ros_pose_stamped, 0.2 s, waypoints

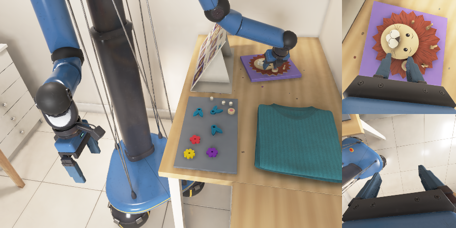R 430 -302 203, 9 4 -99, 76 -64 5, 94. L 208 631 52, -47 24 -85, 45 89 0, 39. Base. Camera 977 -297 794, -67 33 -67, 50 86 -8
right_pose: {position: {x: 0.4299, y: -0.3021, z: 0.2035}, orientation: {x: 0.905, y: 0.423, z: 0.050, w: 0.003}}
right_gripper: {position: 0.0940}
left_pose: {position: {x: 0.2078, y: 0.6311, z: 0.0518}, orientation: {x: -0.223, y: -0.935, z: -0.065, w: 0.268}}
left_gripper: {position: 0.0389}
base: {forward: 0.0000, left: 0.0000, turn_left: 0.000}

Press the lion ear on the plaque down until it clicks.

right_pose: {position: {x: 0.4302, y: -0.3014, z: 0.2036}, orientation: {x: 0.905, y: 0.423, z: 0.050, w: 0.003}}
left_pose: {position: {x: 0.2084, y: 0.6307, z: 0.0344}, orientation: {x: -0.223, y: -0.935, z: -0.064, w: 0.268}}
left_gripper: {position: 0.0395}
base: {forward: 0.0000, left: 0.0001, turn_left: 0.000}
